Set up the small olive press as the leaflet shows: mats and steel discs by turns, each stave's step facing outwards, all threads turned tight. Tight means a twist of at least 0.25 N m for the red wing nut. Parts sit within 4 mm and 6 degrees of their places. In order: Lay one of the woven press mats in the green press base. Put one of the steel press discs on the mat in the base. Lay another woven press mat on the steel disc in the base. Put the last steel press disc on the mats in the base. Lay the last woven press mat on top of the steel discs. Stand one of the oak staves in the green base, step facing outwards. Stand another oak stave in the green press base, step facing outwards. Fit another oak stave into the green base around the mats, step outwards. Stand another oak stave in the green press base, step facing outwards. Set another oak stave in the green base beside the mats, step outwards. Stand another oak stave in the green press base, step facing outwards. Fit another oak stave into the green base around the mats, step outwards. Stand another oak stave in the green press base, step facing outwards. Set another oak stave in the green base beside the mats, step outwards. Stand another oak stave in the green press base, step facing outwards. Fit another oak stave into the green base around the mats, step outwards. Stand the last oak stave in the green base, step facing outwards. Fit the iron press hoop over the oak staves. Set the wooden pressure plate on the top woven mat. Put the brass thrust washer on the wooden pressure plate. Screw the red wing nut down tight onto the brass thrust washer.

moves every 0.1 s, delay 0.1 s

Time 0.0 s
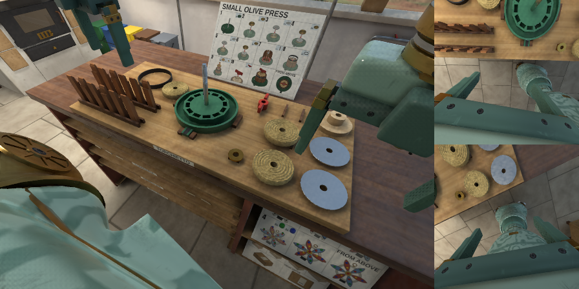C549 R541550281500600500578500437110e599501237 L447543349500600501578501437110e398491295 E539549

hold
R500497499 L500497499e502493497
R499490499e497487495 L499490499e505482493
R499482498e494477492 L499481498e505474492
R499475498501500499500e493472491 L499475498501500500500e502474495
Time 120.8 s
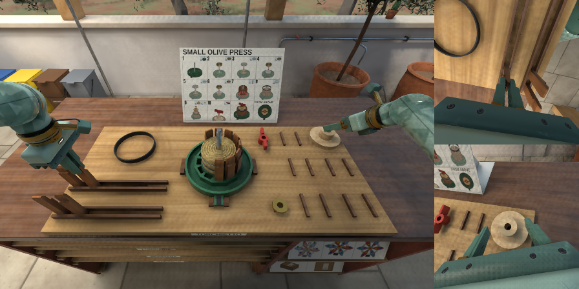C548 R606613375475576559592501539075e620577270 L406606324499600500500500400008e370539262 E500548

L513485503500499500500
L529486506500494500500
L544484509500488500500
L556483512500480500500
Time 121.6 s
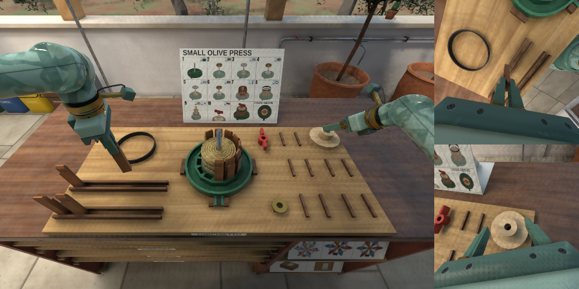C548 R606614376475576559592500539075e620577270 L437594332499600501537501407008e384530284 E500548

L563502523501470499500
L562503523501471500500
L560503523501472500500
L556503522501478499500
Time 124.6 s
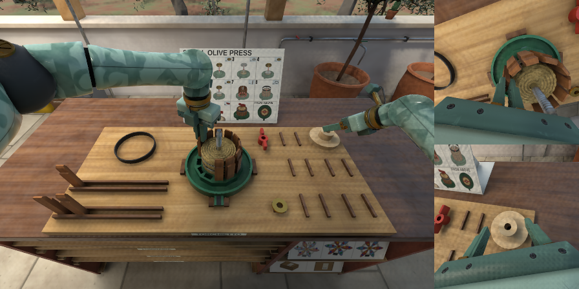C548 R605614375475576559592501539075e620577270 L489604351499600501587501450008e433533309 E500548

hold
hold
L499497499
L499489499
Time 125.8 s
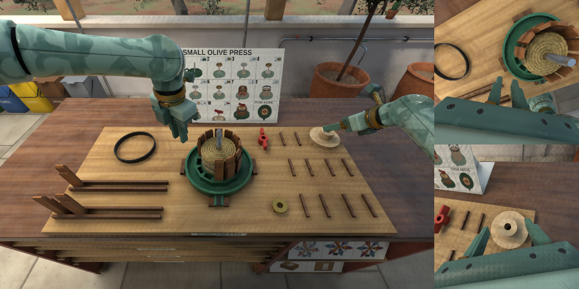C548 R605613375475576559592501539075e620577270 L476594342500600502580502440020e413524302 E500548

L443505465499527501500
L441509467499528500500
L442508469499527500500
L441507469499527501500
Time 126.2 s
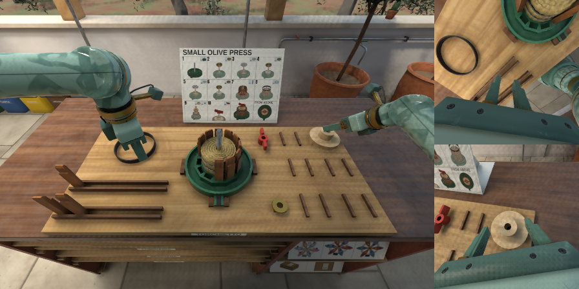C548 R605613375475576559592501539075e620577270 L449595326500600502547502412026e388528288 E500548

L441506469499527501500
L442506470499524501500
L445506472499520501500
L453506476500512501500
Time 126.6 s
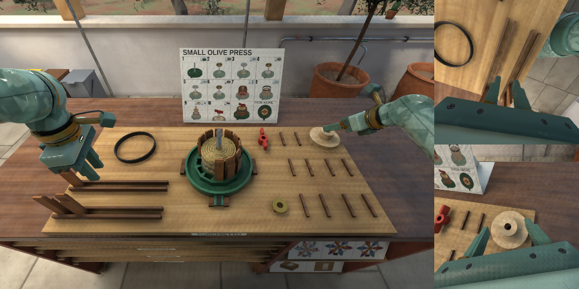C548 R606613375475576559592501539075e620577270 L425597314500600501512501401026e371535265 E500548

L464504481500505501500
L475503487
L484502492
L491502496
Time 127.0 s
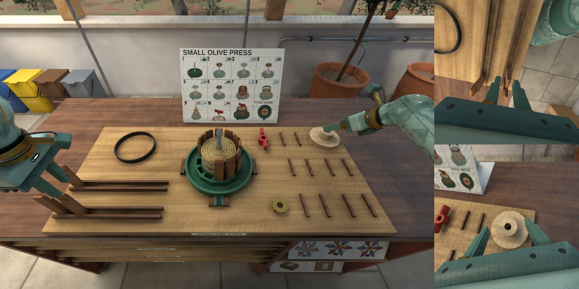C548 R606613375475576559592501539075e620577270 L409599306499600501500501400026e365539248 E500548

L496501498
L499500499
hold
hold
L499508499
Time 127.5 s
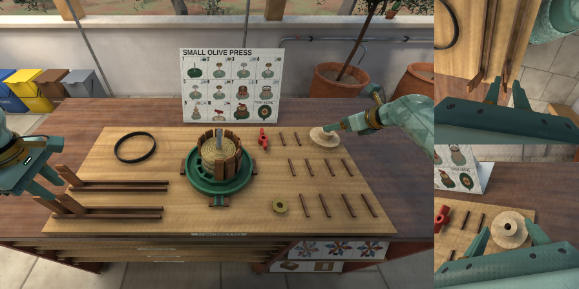C548 R605613375475576559592500539075e620577270 L407600304499600501500501400026e365540245 E500548

L499516499500500499500
L499519499
L499517499
L500511499
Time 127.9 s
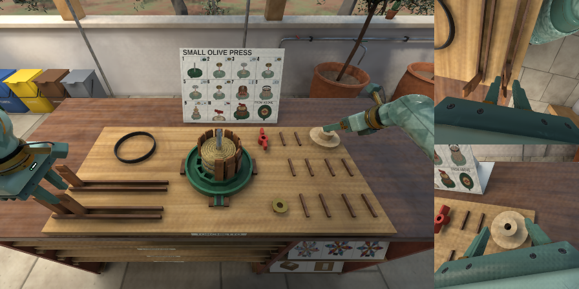C548 R605613375475576559592500539075e620577270 L406605304500600501500501400026e365540245 E500548

L500505500500500500474
hold
L500500499
hold
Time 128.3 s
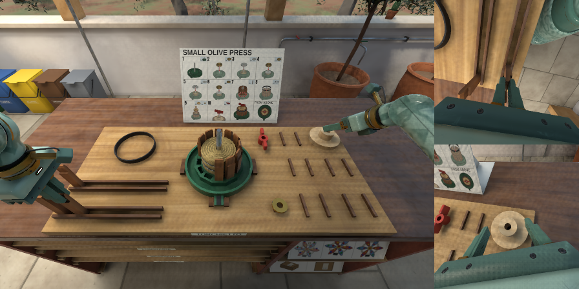C548 R605613375475576559592500539075e620577270 L406608304500600500500500400008e365541246 E500548

L500498499
L500490499
L501481500
L505481501
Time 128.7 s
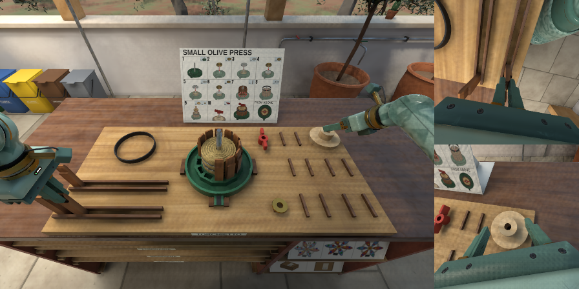C548 R606613375475576559592500539075e620577270 L406607304500600500500500400008e365541245 E500548

L510486502500501500500
L524488504500502500500
L539487506500504500500e509490534
L552486509500508500500e515483547
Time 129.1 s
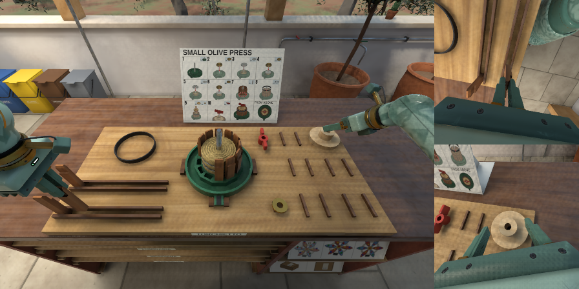C548 R606613375475576559592500539075e620577270 L409601305500600501499501400008e365539249 E500548

L558486510500511500500e523483554
L561488511500513500500e530485557
L561491512500513499500e535487555
L561497515500513499500
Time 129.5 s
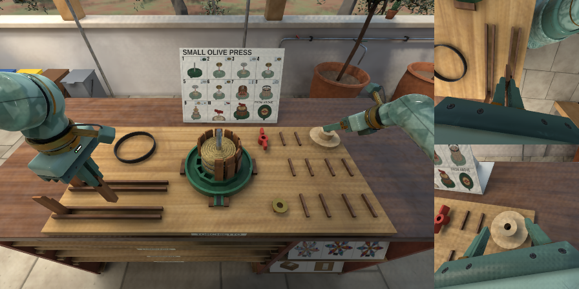C548 R605613375475576559592500539075e620577270 L435595309499600501485500401008e374533270 E500548

L560502518500513499500
L561503521500513499500
L561502522501513499500
L559502522501513499500
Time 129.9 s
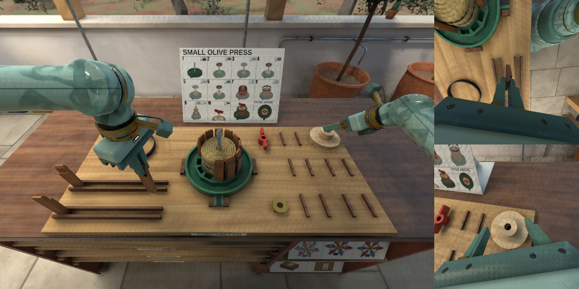C548 R606613375475576559592500539075e620577270 L457594315499600500468500405008e393530292 E500548

L557502521501512499500
L551502519501508499500
L543502516500504499500
L533501512500502499500
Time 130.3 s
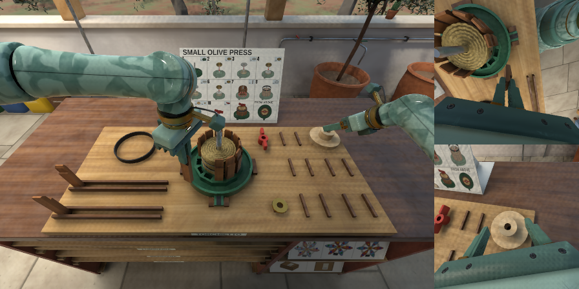C548 R605613375475576559592500539075e620577270 L484595325498600501452500413008e415531305 E500548

L524501509
L514503506
L506505503
L501504501
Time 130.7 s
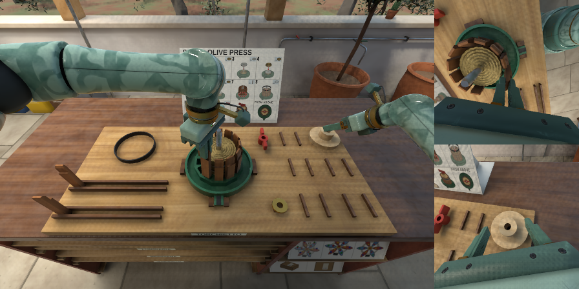C548 R605613375475576559592500539075e620577270 L495596329499600500450500413008e426532308 E500548

L500502500
hold
hold
hold
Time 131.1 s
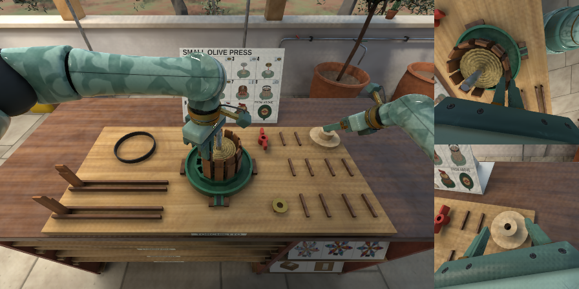C548 R605613375475576559592501539075e620577270 L495598330499600501450500413008e427533308 E500548

L499500500
L499502501501500500500
L500503501
L500504500
L500504500
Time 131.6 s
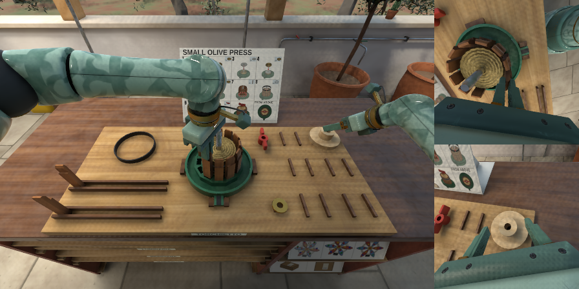C548 R605613375475576559592501539075e620577270 L495599330499600501450501413008e427534308 E500548

L500504499
L500504499
L500504500
L500502500
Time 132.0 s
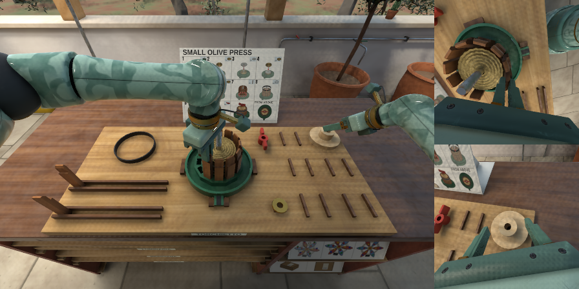C548 R605613375475576559592501539075e620577270 L495601330499600501450501413008e427535308 E500548

hold
hold
L500505499
L500510499
L500509500
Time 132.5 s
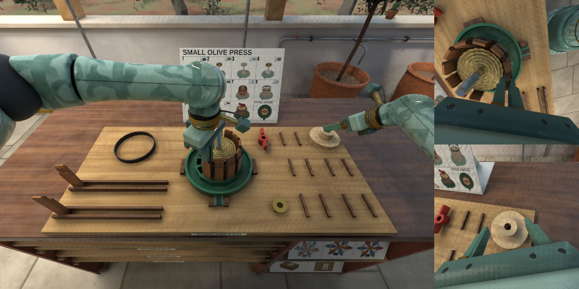C548 R605613375475576559592501539075e620577270 L495602330499600501450501413008e427536308 E500548

L500506500500500500512
hold
hold
hold
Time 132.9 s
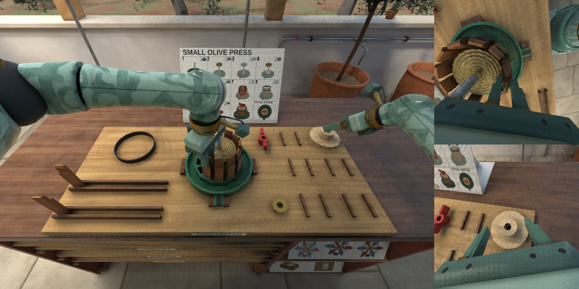C548 R605613375475576559592501539075e620577270 L495605330499600501450501413020e427538308 E500548

L499498500
L499490500
L499482499
L494482499
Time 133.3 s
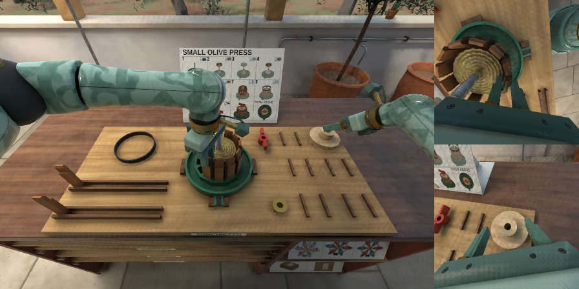C548 R605613375475576559592501539075e620577270 L495603330499600501450501413020e427537308 E500548

L486487500
L471487501500498500500
L456485501500496500500
L445485501500493500500
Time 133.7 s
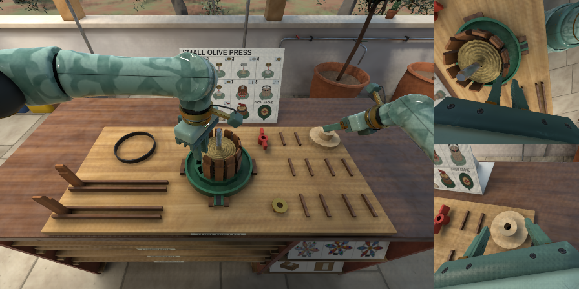C548 R605613375475576559592501539075e620577270 L489597330499600501451501413020e421533306 E500548

L440489500500490500506
L438495497499488500500
L437502495499488500500
L437507494499488500500
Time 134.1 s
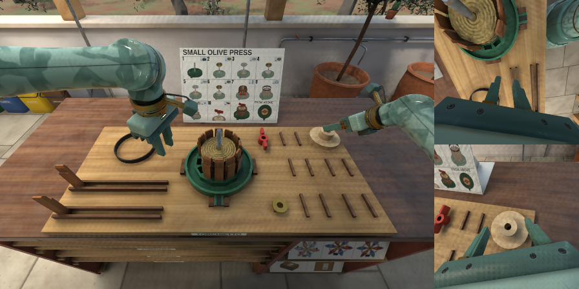C548 R605613375475576559592501539075e620577270 L468592331500600502461502408026e400530297 E500548

L437509494499488501500
L438508494499488501500
L438506495500488501500
L438506496500488501500
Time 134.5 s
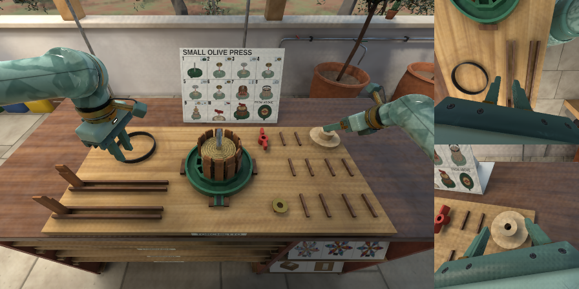C548 R605613375475576559592501539075e620577270 L438595328500600501480501402026e382534282 E500548

L437505496500488500500
L439505497500490500500
L444505497500493501500
L454504497500496501500
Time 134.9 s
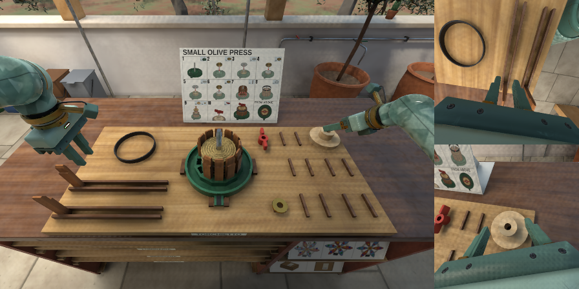C548 R606613375475576559592501539075e620577270 L412598326501600501496501400026e371537266 E500548

L465503498
L477502499
L486501499
L493501499
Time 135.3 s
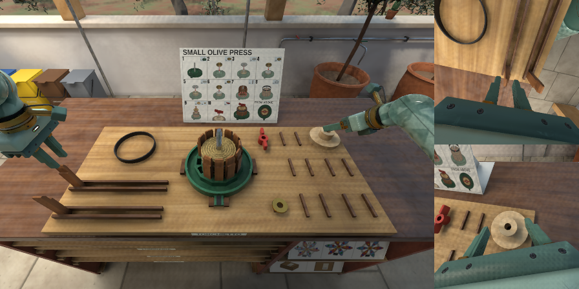C548 R606613375475576559592501539075e620577270 L396599326500600500500500400026e368539259 E500548

L497501500
L499500500
hold
hold
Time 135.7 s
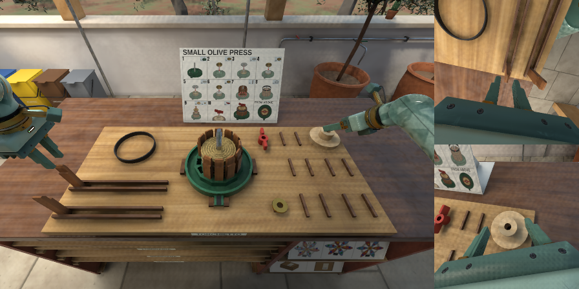C548 R605613375475576559592500539075e620577270 L394600325500600500500500400026e368539258 E500548

L500508499
L500516499e501499503
L499519499e501502502
L500515500e501502503
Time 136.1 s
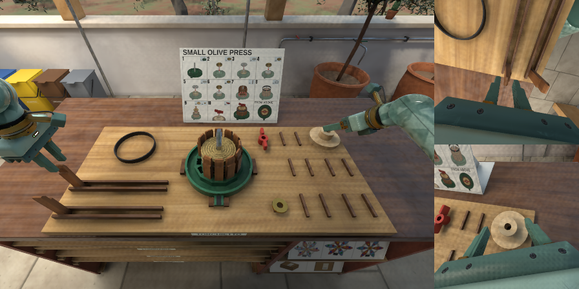C548 R606613375475576559592500539075e620577270 L394604325500600500500500400026e368539258 E500548

L500511499500499500500e500503500
L500505499500499500474
hold
hold
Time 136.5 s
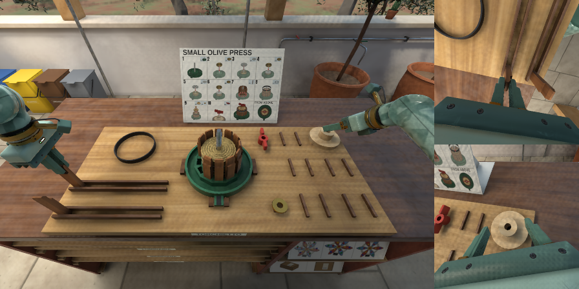C548 R606613375475576559592500539075e620577270 L394608325500600500501500400008e368540259 E500548

hold
L500498500
L500489500
L501481500
L505481499
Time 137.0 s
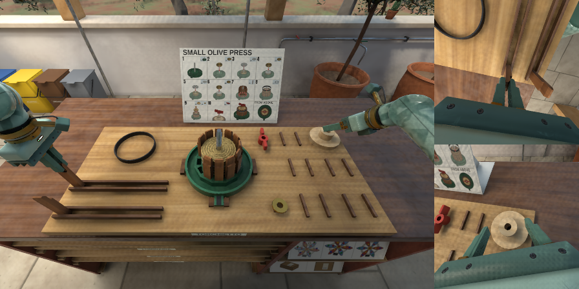C548 R606613375475576559592501539075e620577270 L394606325500600500501500400008e368540258 E500548

L512486499500501501500
L527489500500505500500
L542489501500509500500
L555488501500516500500
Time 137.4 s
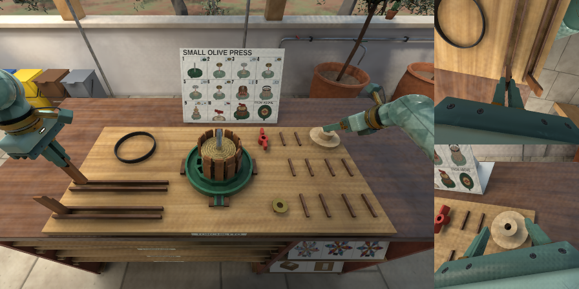C548 R606613375475576559592500539075e620577270 L402600325499600500496500400008e369538260 E500548

L561488501500522500500
L563490502500525500500e521489536
L562492504500526499500
L563495506500526499500
